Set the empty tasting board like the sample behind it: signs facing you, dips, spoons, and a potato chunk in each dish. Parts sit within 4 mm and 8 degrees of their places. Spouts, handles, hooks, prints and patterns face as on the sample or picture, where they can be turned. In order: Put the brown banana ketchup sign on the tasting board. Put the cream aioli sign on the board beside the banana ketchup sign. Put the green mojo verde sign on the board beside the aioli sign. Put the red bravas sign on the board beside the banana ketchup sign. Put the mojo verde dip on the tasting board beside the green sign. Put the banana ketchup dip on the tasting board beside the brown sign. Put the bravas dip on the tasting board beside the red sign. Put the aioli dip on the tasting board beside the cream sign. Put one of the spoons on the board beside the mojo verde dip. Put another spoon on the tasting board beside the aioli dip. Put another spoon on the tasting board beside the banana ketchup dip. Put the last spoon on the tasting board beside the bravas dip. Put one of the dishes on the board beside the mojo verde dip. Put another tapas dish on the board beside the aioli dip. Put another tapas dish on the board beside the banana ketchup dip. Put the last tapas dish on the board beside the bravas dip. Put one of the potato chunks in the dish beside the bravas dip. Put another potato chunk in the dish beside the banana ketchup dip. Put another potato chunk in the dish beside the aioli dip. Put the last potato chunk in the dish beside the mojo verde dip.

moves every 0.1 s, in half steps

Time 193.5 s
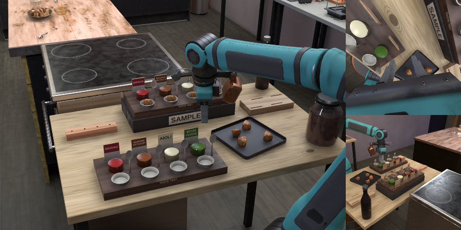C530 R526667535504599511508488599043

R585514558494544506500
R583514556493544505500
R584514557493544504500
R584516558493542504500
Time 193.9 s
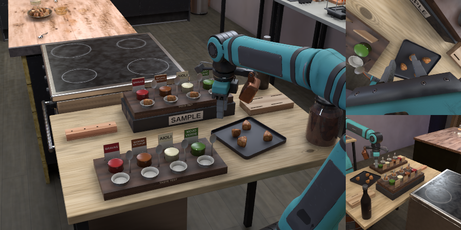C530 R541670546502600506535494593043

R587520561493542503500
R590528562493540503500
R584544559494532501500
R571556550496522500500
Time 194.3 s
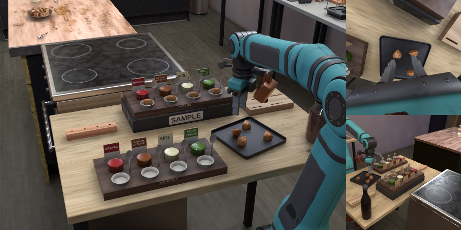C530 R557675557500600501557500582043

R544554532499512498500
R524542515
R507524502
hold
